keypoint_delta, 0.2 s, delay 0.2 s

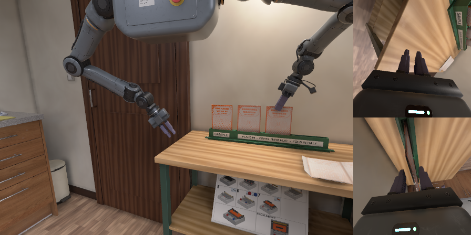R 495 168 965, -38 91 18, -44 -1 -90, 36. L -38 280 956, 58 82 0, 82 -58 -1, 18. Base. Camera 1164, -1 21 98, 100 3 0

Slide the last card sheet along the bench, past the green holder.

R474463442515507500510507492 L500500500
